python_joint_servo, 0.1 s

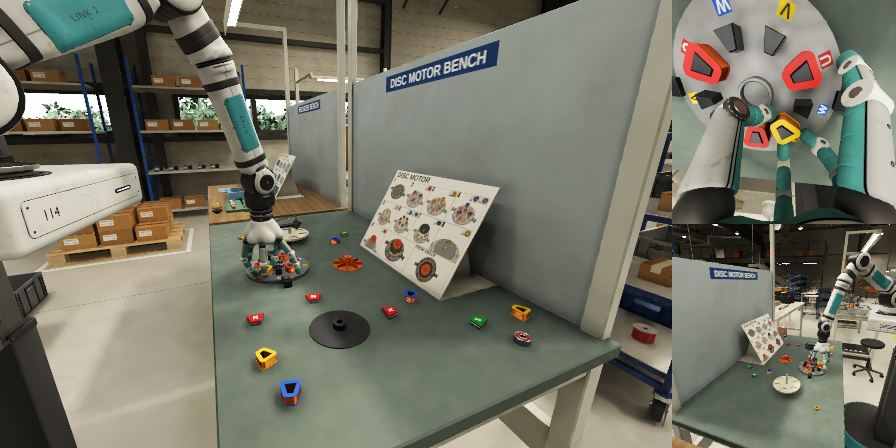R joints -45 49 111 9 17 165, 391 347 29, 0 6 -100, -62 -78 -5, 40, tips 0 -28 146, 90 -29 145, 16 23 146, -17 22 146, -90 -29 145. Torso joints 840. Base. Camera 441 -465 389, 18 94 -28, 98 -19 -1
arm.servo_j([-0.783, 0.860, 1.936, 0.152, 0.305, 2.880])
arm.gripper.move(0.040)
arm.move_thumb(0.000, -0.028, 0.146)
arm.move_index(0.090, -0.029, 0.145)
arm.move_middle(0.016, 0.023, 0.146)
arm.move_ring(-0.017, 0.022, 0.146)
arm.move_little(-0.090, -0.029, 0.145)
torso.move(0.840)
base.move(0.000, 0.000, 0.000)

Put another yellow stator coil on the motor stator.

arm.servo_j([-0.784, 0.825, 1.955, 0.145, 0.321, 2.888])
arm.gripper.move(0.049)
arm.move_thumb(0.000, -0.032, 0.146)
arm.move_index(0.103, -0.033, 0.137)
arm.move_middle(0.020, 0.026, 0.146)
arm.move_ring(-0.020, 0.026, 0.146)
arm.move_little(-0.103, -0.033, 0.137)
